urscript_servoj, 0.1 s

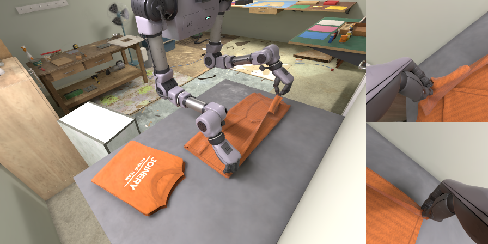R joints -5 -3 98 -3 -56 0, 451 -255 57, 0 0 -100, 100 0 0, 0, tips 12 39 125, 21 51 126, 5 53 127, -11 47 122, -28 49 110. L joints -10 -5 119 -4 -72 -3, 415 251 142, 0 0 -100, -100 0 0, 0, tips 15 -37 124, 21 -50 126, 5 -48 126, -11 -47 122, -28 -48 109. Torso joints 610. Base. Camera 683 -672 696, -59 50 -64, 70 71 -10
servoj([-0.0956, -0.0515, 1.7147, -0.0521, -0.9718, -0.0056]) # right
rq_move(255) # right
set_thumb([0.012, 0.039, 0.125]) # right
set_index([0.021, 0.051, 0.126]) # right
set_middle([0.005, 0.053, 0.127]) # right
set_ring([-0.011, 0.047, 0.122]) # right
set_little([-0.028, 0.049, 0.110]) # right
servoj([-0.1736, -0.0887, 2.0709, -0.0637, -1.2517, -0.0477]) # left
rq_move(255) # left
set_thumb([0.015, -0.037, 0.124]) # left
set_index([0.021, -0.050, 0.126]) # left
set_middle([0.005, -0.048, 0.126]) # left
set_ring([-0.011, -0.047, 0.122]) # left
set_little([-0.028, -0.048, 0.109]) # left
set_torso([0.610])
set_base([0.000, 0.000, 0.0000])

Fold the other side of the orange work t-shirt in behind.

servoj([-0.1142, -0.0514, 1.7202, -0.0523, -0.9598, -0.0061]) # right
set_thumb([0.023, 0.087, 0.095]) # right
set_index([0.019, 0.023, 0.110]) # right
set_middle([0.005, 0.037, 0.118]) # right
set_ring([-0.010, 0.048, 0.122]) # right
set_little([-0.029, 0.049, 0.110]) # right
servoj([-0.2485, -0.0847, 2.0835, -0.0560, -1.1909, -0.0483]) # left
set_thumb([0.022, -0.082, 0.096]) # left
set_index([0.019, -0.023, 0.110]) # left
set_middle([0.005, -0.033, 0.117]) # left
set_little([-0.028, -0.049, 0.109]) # left
